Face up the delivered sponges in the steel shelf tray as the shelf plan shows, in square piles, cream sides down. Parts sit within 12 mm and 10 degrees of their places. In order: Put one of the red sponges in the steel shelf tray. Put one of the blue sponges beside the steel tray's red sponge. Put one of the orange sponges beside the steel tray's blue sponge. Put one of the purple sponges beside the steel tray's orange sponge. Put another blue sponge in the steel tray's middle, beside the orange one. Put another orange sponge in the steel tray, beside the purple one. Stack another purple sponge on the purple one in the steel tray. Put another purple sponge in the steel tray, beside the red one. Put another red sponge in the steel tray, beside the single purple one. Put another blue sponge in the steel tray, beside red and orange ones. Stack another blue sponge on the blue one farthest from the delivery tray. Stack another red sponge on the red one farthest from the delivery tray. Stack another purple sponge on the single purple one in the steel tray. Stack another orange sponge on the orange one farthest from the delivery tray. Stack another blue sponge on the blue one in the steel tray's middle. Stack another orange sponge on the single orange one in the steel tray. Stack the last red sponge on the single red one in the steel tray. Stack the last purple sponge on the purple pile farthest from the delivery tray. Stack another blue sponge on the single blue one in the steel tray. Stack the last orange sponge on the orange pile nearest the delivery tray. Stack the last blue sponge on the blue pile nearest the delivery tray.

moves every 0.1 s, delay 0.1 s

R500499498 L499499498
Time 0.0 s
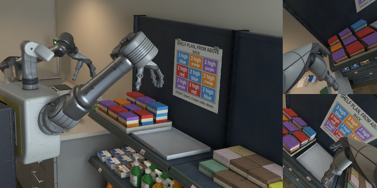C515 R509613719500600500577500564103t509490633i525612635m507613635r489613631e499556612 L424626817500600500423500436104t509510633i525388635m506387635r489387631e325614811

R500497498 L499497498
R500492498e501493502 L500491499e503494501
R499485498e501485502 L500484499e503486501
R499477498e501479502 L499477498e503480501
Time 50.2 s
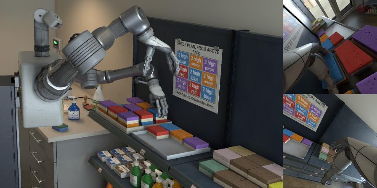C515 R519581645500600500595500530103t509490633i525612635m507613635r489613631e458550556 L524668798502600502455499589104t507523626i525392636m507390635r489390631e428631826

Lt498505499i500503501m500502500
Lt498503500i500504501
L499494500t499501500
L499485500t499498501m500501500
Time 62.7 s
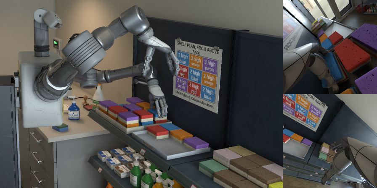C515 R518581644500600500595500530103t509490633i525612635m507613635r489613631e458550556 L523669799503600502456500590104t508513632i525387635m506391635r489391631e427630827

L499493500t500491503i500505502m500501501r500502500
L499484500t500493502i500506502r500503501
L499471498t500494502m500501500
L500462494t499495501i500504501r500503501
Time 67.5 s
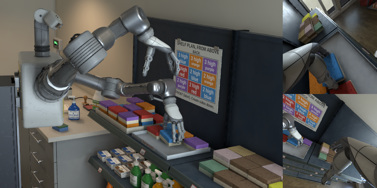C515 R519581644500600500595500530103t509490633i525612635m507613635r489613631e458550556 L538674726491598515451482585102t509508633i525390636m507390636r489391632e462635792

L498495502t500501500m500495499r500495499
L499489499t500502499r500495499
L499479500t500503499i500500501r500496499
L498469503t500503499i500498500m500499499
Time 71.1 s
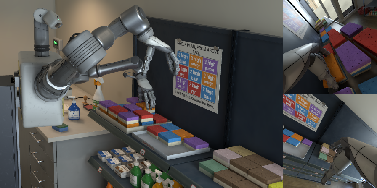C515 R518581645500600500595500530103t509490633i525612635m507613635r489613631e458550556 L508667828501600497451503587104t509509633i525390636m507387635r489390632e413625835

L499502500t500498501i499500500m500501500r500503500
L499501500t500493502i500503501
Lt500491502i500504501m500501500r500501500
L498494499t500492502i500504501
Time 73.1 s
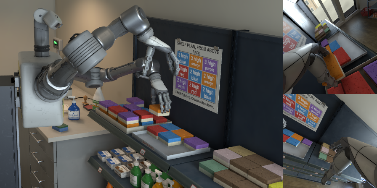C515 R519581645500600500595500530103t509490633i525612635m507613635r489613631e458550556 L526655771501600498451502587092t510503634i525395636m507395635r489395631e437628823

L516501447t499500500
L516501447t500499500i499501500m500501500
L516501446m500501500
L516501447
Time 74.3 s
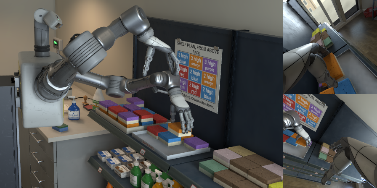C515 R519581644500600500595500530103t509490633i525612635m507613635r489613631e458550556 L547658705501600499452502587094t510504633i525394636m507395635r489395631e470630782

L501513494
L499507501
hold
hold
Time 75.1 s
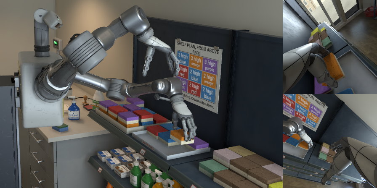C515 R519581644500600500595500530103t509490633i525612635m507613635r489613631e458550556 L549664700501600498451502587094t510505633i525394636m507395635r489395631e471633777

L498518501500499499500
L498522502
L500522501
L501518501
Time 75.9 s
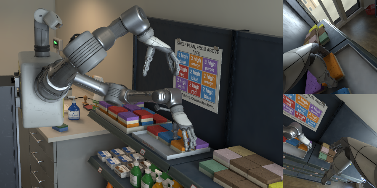C515 R519581644500600500595500530103t509490633i525612635m507613635r489613631e458550556 L550676700502600498451503587094t510505633i525394636m507395635r489395631e468639776

L499499500m500498500
L499498500t500503500i500497500m500497500r500497500
L499495500t499506499i500494498m500493500r500493499
L498491500
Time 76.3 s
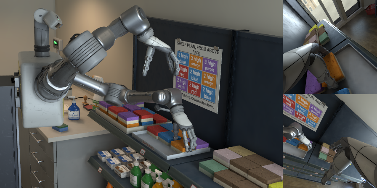C515 R519581644500600500595500530103t509490633i525612635m507613635r489613631e458550556 L550677700502600498451503587102t509509633i525390636m507391635r489392631e468639775

L498485500t500502499
L498481502i500497499m500498499r500497500
L494477509i500499500r500498500
L489475519t500501500
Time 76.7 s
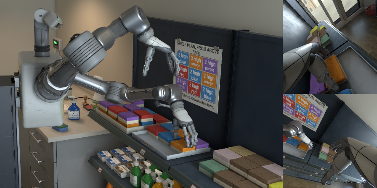C515 R519581644500600500595500530103t509490633i525612635m507613635r489613631e458550556 L550671700502600498451503587104t509511632i525385634m507386635r489385631e469637776

L481480533
L475488545
L471493551501501501500
L471494551
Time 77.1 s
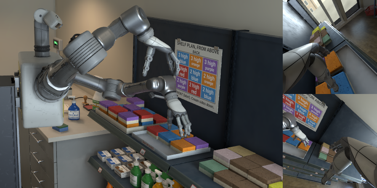C515 R519581644500600500595500530103t509490633i525612635m507613635r489613631e458550556 L543664714503600498451503587104t508513632i525385634m507385634r489384631e464636788

L471496551
L472496551500500502500
L472496551
L471496551
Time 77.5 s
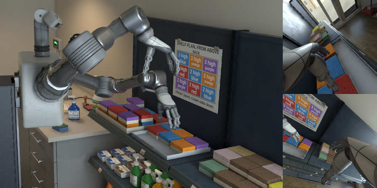C515 R519581644500600500595500530103t509490633i525612635m507613635r489613631e458550556 L532662735502600499451502587104t508513632i525385634m507385634r489384631e453636804

L470496552
L471495551
L472495551
L472496551
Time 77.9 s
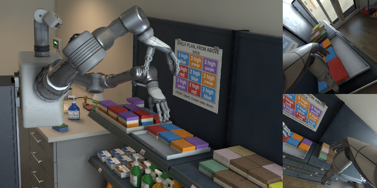C515 R519581644500600500595500530103t509490633i525612635m507613635r489613631e458550556 L521660756502600499451502587104t508513632i525385634m507385634r489384631e438635819

L471496551
L471496551501500502500
L471496551
L471496551
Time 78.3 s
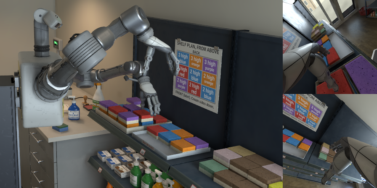C515 R519581645500600500595500530103t509490633i525612635m507613635r489613631e458550556 L510658776502600500451501587104t508513632i525385634m507385634r489384631e422630830

L471496551e464482517
L471496551
L472496551500501501500
L472496549
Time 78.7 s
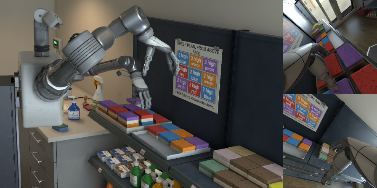C515 R519581645500600500595500530103t509490633i525612635m507613635r489613631e458550556 L500657795501600500451501587104t508513632i525385634m507385634r489384631e406624837

L475498544
L479501537
L486504525
L492506514501500501500
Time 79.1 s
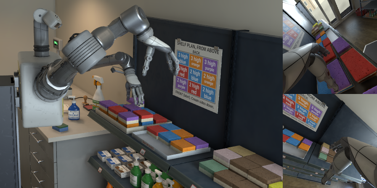C515 R518581645500600500595500530103t509490633i525612635m507613635r489613631e458550556 L490657814501600499452501588104t508513632i525385634m507385634r489384631e395619840

L496504505
hold
hold
hold
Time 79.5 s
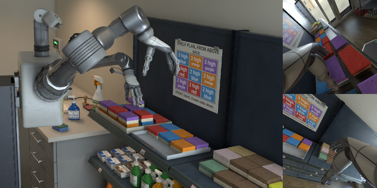C515 R519581645500600500595500530103t509490633i525612635m507613635r489613631e458550556 L489658817500600500452500588104t508513632i525385634m507385634r489384631e393618840

L500509500500499500500
L501518501t500497501i500503501m500502501r500503501
L500522500t500495501m500501500
L500519500t500492502i500504501m500502500r500506501
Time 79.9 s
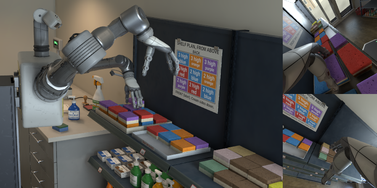C515 R518581645500600500595500530103t509490633i525612635m507613635r489613631e458550556 L489663817500600500451500587104t509511633i525387634m507386635r489386631e393620840

L499514499t500498501i500502501m500503501r500503500
L499508499t499504499i500502501m500504501r500504500
L498504499i500498500r500499500
Lt500498501i500501500m500501500r499500500
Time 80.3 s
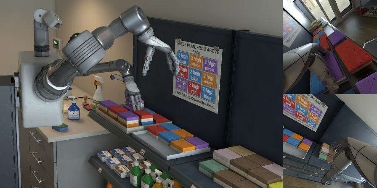C515 R518581645500600500595500530103t509490633i525612635m507613635r489613631e458550556 L489668817500600500451500587104t509511633i525387635m507390636r489390631e393623839

L499501500t500491503i500503501r500501500
Lt501489503m500501500r500501500
L499493500t501489503
L499484499t500492502i499503501r500501500
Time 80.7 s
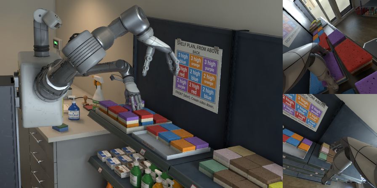C515 R519581645500600500595500530103t509490633i525612635m507613635r489613631e458550556 L489669817500600500451500587104t509509633i525387635m507391635r489391631e393624839

L501470497t500493502i499506502m500503500
L503461493t500495501
L511465482t499495501r500502500
L521476470t500493501i500503501r500501500
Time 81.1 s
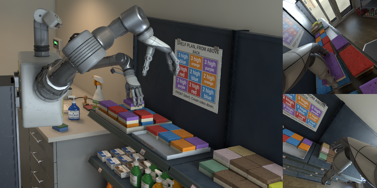C515 R518581645500600500595500530103t509490633i525612635m507613635r489613631e458550556 L490657815500600500451500587101t509508634i525389635m507392635r489391631e394619840

L529490460t499493502r500501500
L533498454t499495501i500503501r500501500
L535503451t499496501i500504501m500502500
L534503451t499495501
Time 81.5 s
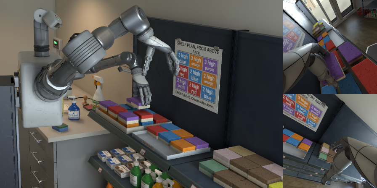C515 R519581645500600500595500530103t509490633i525612635m507613635r489613631e458550556 L502653799499600500451500587098t509505634i525390636m507393635r489392631e407621838

L533503451t499495501r500501500
L533503451t499495500i500502500
L534503452t498496500m500502500r500501500
L535503452t498496500r500502500
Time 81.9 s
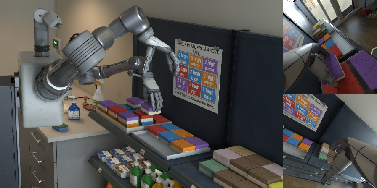C515 R518581645500600500595500530103t509490633i525612635m507613635r489613631e458550556 L516655779499600500451499587094t510503635i525392636m507393635r489393631e425626830

L535503452t498496500i500503500m500504500
L534503452t498496500
L534503452t498496500r500502500
L533503452t497497500m500502500
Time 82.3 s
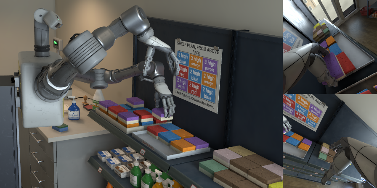C515 R519581645500600500595500530103t509490633i525612635m507613635r489613631e458550556 L531656759499600500451499587092t510503634i525394636m507395635r489394631e443628818

L533504453t497498500i501500500
L534504453t498499500i500499500m500501500
L534504453t498499500
L534503453t499500500
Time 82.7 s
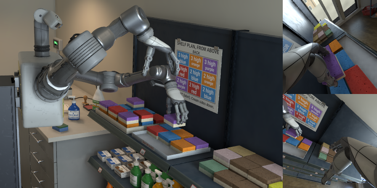C515 R519581644500600500595500530103t509490633i525612635m507613635r489613631e458550556 L545658739499600500451499587092t510503634i525394636m507395635r489395631e458628803

L534503453t499500500
L533504454t499500500
L529504458
L525504465
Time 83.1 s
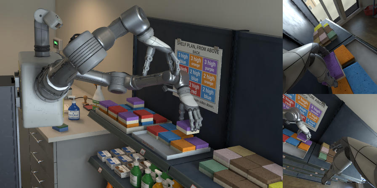C515 R519581644500600500595500530103t509490633i525612635m507613635r489613631e458550556 L559660720499600500452499587093t510504634i525394636m507395635r489395631e471625784

L517505476
L509505487
L503503496
hold
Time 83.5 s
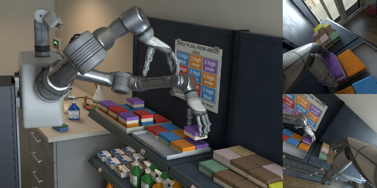C515 R519581644500600500595500530103t509490633i525612635m507613635r489613631e458550556 L566662710499600500451499587093t510504634i525394636m507395635r489395631e477622770

L498500501
hold
hold
hold
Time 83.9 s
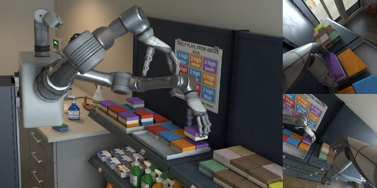C515 R519581644500600500595500530103t509490633i525612635m507613635r489613631e458550556 L566662710500600500451500587093t510504634i525394636m507395635r489395631e477622770

L500501502498499502500
L501504503496498503500
L501509503497498503500
L500514502m500499500
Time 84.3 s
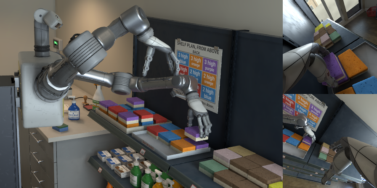C515 R519581644500600500595500530103t509490633i525612635m507613635r489613631e458550556 L567664710497600497450501587093t510504634i525394636m507395635r489395631e477622769

L499511501t500502499i500497499m500497500r500497500
L498506500t499507498i500493498m500491499r500492499
L497501500t499510497i500490497m500488498r500488498
Lt499509497i500492497r500490498
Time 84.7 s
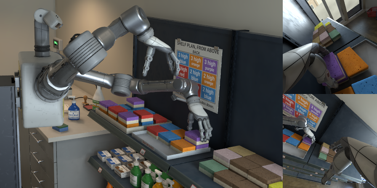C515 R519581644500600500595500530103t509490633i525612635m507613635r489613631e458550556 L567668710496600497449501586103t509508633i525389634m507390635r489390631e477624767

L498499501
hold
L498495500
L498488500t500498501i500501501m500503501r500502501
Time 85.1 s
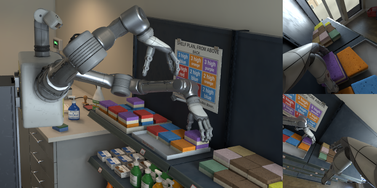C515 R519581644500600500595500530103t509490633i525612635m507613635r489613631e458550556 L567668710496600497449501586104t508515630i525383632m507383633r489382629e477624767

L498476501i500499500m500501500e504485502
L496466505t500494502i500502501m500502501r500502501
L490465516t500499501i500502501
L483472528500501499500t500499500m500501500
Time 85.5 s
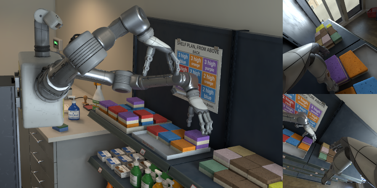C515 R519581644500600500595500530103t509490633i525612635m507613635r489613631e458550556 L567658711497600497449501586104t509512632i525383633m507384634r489384630e478620770

L477484541t500496501i500504501m500502500
L473494549501501500500t500499500i500501500m500501500
L471501553t500501500
L470502553501500500500i500499500m500499500
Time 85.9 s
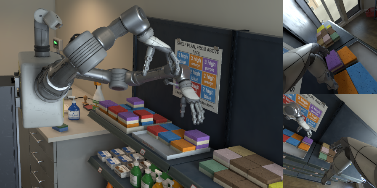C515 R519581645500600500595500530103t509490633i525612635m507613635r489613631e458550556 L558652728498600498450501587104t509510632i525387634m507386634r489384630e472621785

L471502552501500500500
L470502552501501500500t500501500e472503538
L470502552
L471502553501501500500
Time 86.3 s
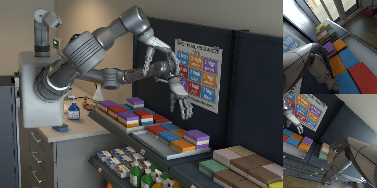C515 R519581644500600500595500530103t509490633i525612635m507613635r489613631e458550556 L547653749500600500451500587104t509512632i525386634m507385634r489384630e460624803

L471502553
L471502553501501500500
L471503552
L471502553501500500500
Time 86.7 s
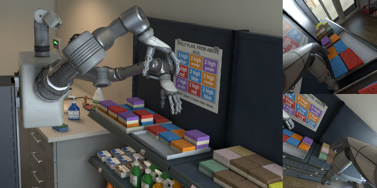C515 R519581644500600500595500530103t509490633i525612635m507613635r489613631e458550556 L536654770501600501452500588104t508512632i525386634m507385634r489384630e447625816

L471502552501500500500
L470502553
L471502552501501500500
L471502551502501500500
